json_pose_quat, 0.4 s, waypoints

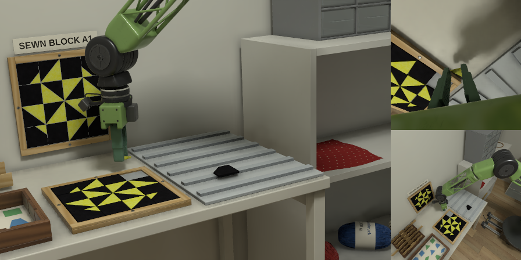R 1031 61 30, 0 0 -100, 38 -92 0, 23. Base. Camera 241 1071 442, 49 -83 -27, -87 -49 -5
{"arm": {"position": [1.031, 0.061, 0.030], "rotation": [0.001, -0.981, -0.196, -0.003], "gripper": 0.023}, "base": [0.000, 0.000, 0.000]}

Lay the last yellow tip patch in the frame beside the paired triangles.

{"arm": {"position": [1.021, 0.069, 0.030], "rotation": [0.001, -0.939, -0.344, -0.003], "gripper": 0.018}}
